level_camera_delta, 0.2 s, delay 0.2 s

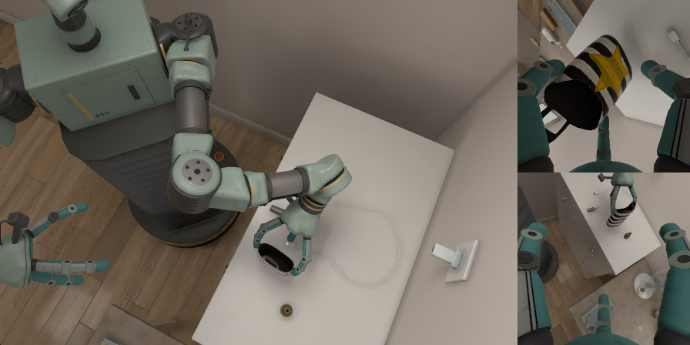R -325 730 99, 75 63 20, 23 4 -97, 142, tips 0 -82 147, 71 41 147, -71 41 147. L 43 970 134, -39 75 -54, 43 66 61, 106, tips 0 60 147, 53 -31 147, -53 -31 147. Camera 1111, -1 95 32, 100 1 0

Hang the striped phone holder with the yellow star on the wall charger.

R500500500500500500500 L543481503498459501485t500500500i494502500m506502500
